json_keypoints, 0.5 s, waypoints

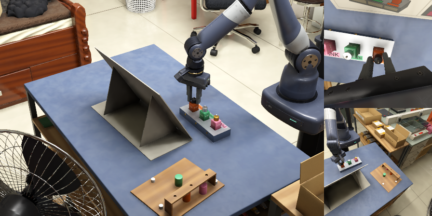R 443 -192 79, -1 1 -100, 37 -93 -1, 27. Base. Camera 1508 997 1150, -50 -65 -57, -79 61 -1
{"arm": {"points": [443.8, -192.4, 199.0, 434.3, -170.1, 79.2, 451.3, -213.4, 78.8]}, "base": [0.0, 0.0, 0.000]}

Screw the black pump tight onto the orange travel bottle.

{"arm": {"points": [443.5, -192.8, 199.3, 420.5, -185.8, 79.4, 465.3, -198.2, 79.1]}}
